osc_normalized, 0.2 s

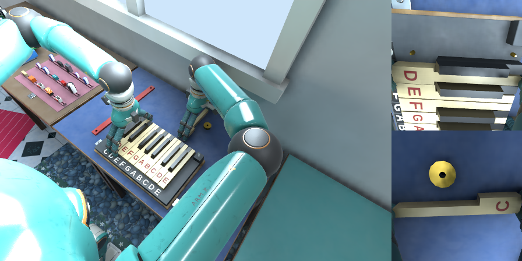R 587 -36 13, -1 0 -100, -100 -2 1, 126, tips 0 -82 141, 12 82 142, -12 81 142. L 398 81 44, -1 1 -100, 100 1 -1, 126, tips 0 82 141, 12 -82 142, -12 -81 142. Base. Camera 188 -275 619, 50 29 -82, 59 -81 7

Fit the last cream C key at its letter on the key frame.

[0.000, 0.000, 0.000, 0.000, 0.000, 0.000, -1.00, 0.000, 0.000, 0.000, 0.000, 0.000, 0.000, 0.000, 0.000, 0.000, 0.005, -0.001, -0.009, 0.000, 0.000, 0.000, -1.00, 0.000, 0.000, 0.000, 0.000, 0.000, 0.000, 0.000, 0.000, 0.000, 0.000, 0.000, 0.000]
